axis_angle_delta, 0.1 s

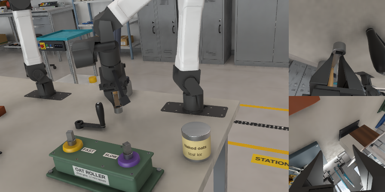R 329 -363 114, 50 50 -71, -13 85 51, 75. L 165 93 46, -36 -24 -90, 56 -83 0, 16. Camera 810 520 400, -81 -42 -40, -41 90 -11

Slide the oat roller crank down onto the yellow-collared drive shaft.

left position: 0.0 0.0 0.4; rotation: -0.82 -0.58 -0.04 0.3; gripper: 0.6
